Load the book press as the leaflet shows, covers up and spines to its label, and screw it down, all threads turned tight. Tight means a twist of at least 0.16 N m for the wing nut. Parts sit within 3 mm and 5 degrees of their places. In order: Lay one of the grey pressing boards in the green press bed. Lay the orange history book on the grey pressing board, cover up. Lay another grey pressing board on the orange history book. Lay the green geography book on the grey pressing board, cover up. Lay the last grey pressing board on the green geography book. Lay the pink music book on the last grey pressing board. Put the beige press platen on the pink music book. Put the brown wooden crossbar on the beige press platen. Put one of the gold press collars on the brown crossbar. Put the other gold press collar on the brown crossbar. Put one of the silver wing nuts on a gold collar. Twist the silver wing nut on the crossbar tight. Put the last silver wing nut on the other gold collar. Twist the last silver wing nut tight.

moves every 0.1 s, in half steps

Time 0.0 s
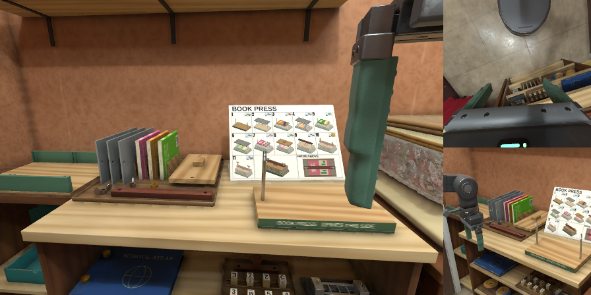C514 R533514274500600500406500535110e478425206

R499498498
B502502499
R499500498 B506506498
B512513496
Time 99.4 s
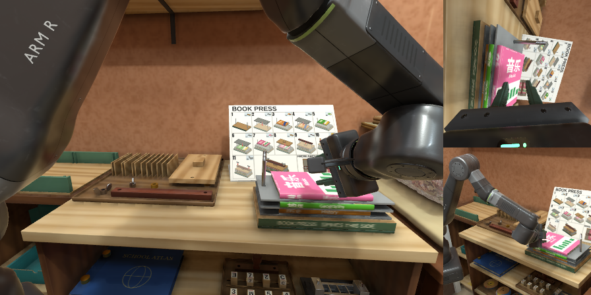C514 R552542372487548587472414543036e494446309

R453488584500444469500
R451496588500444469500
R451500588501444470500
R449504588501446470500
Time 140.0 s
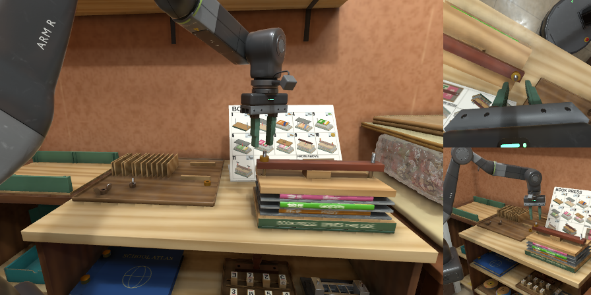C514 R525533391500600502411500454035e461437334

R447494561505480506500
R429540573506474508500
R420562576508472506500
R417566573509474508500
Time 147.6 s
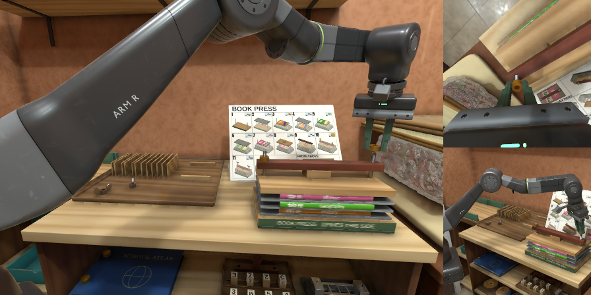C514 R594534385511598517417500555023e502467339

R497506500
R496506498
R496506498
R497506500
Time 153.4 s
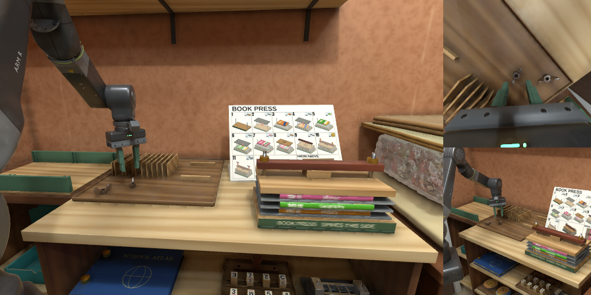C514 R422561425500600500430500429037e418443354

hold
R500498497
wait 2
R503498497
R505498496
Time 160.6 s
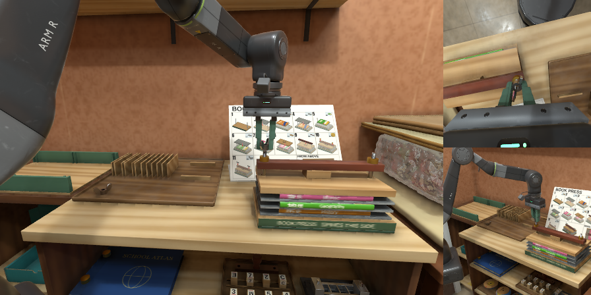C514 R526535389500600500402500519019e462437334

R499508498
R499510498
R499512498
R499508498
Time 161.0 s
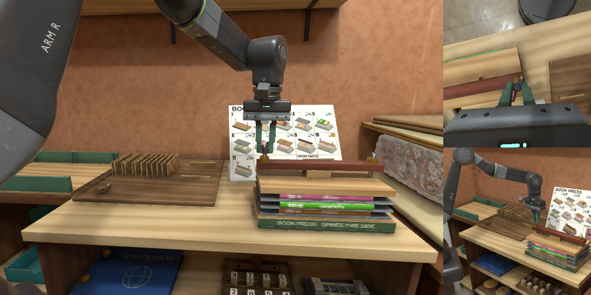C514 R527537389500600500402500519019e463438335

R497504497
R497502497
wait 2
R497502497500524500500
R497502497500552500500
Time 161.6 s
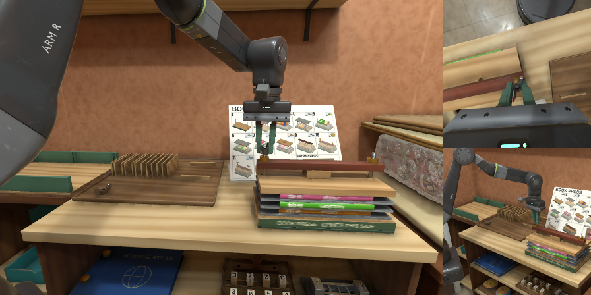C514 R527537389500600500404500526019e463438335

R496502498500574500500
R496502498500588500500
R496502498500590500500
R496502498500580500500
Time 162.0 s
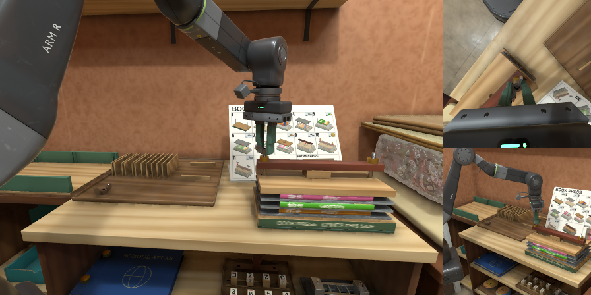C514 R527537389501600500436500577019e463438335

R496502498500550500500
hold
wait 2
R499498498
hold
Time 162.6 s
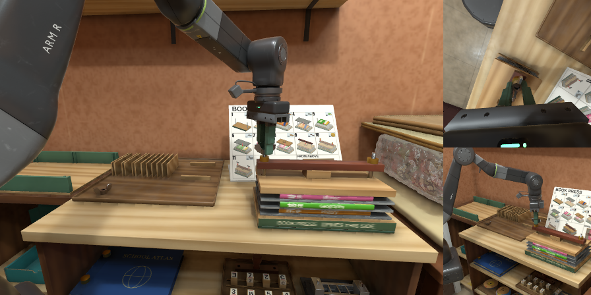C514 R527537389500600500454500589019e463438335

hold
hold
R497498500500500500533
hold
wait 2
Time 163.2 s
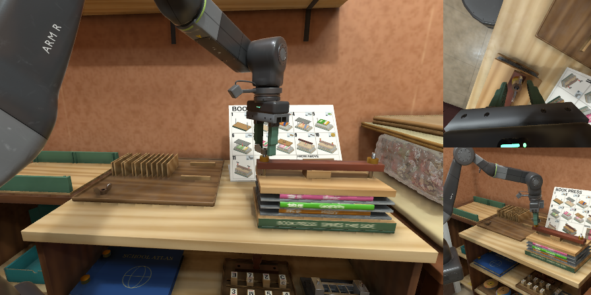C514 R527537389500600500454500589051e463438335

hold
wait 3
R508486494
R517476489501498502500
R523480491501494502500
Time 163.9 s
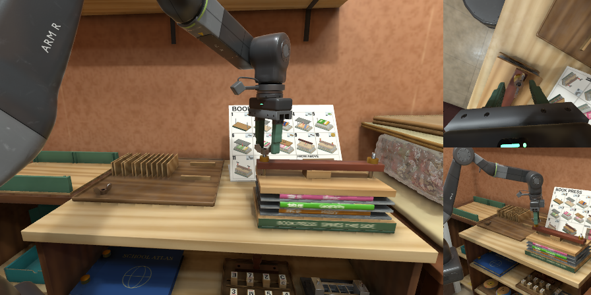C514 R529535388500600500453500588052e464438334

R525492495500492500500
R526500491499492498500
R527500482500492500500
R519500473500490500500
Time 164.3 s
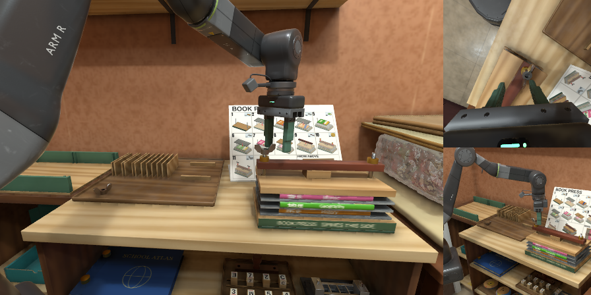C514 R535534386500600500448500585052e467439334

R511498467500490500500
R499498464500490500500
R486498468500490500500
R475498477499488498500
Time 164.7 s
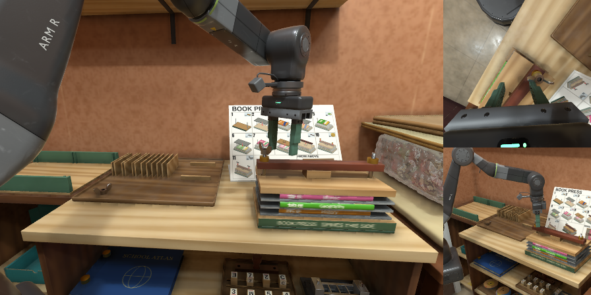C514 R535534380500600500442499582052e466437331

R467498486499488498500
R463500500500490500500
R466500513500490500500
R474500525500488500500
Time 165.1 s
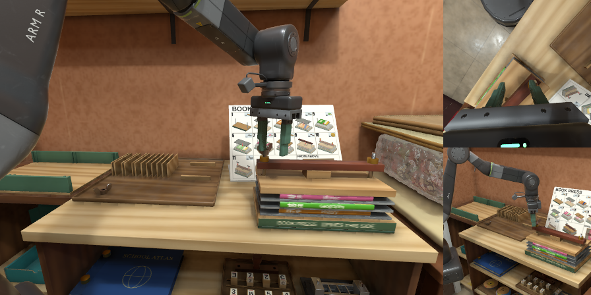C514 R529534379501600500435500576051e462435329

R483500533500488503500
R495498538500490503500
R508498538500490500500
R520498530502490499500
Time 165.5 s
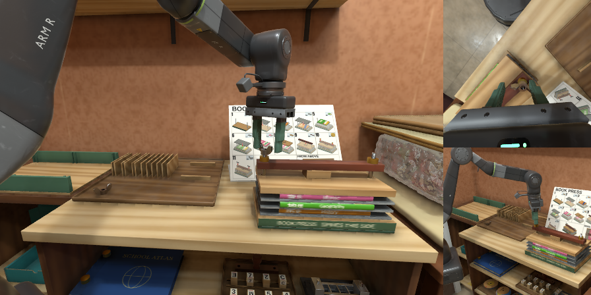C514 R528534387500600499429500571051e463437333

R531500521502490499500
R535500507502490499500
R535500494500490500500
R530498483500490500500
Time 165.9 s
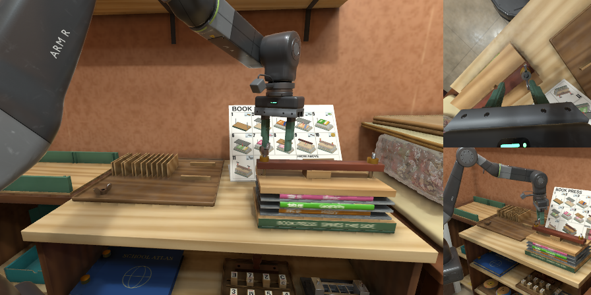C514 R535535389500600500424500565052e468440336

R524498472500490500500
R513498466502490499500
R499498464502490499500
R483498470500490500500
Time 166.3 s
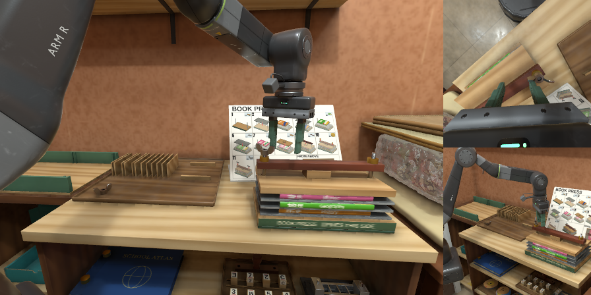C514 R538535384500600500420500559052e468439333

R474498475500490500500
R466500487500488500500
R463500500498488501500
R468500514497490500500
